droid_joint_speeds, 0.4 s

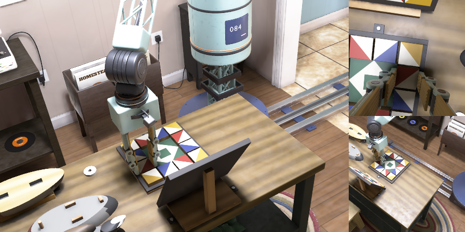R joints 49 60 74 0 46 -48, 653 -724 43, -1 0 -100, -1 -100 0, 47. Torso joints 147. Camera 1565 -1041 944, -71 34 -61, 49 87 -9

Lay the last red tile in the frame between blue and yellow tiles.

[0.00, 0.00, 0.00, 0.00, 0.00, 0.00, 0.66, 0.000]
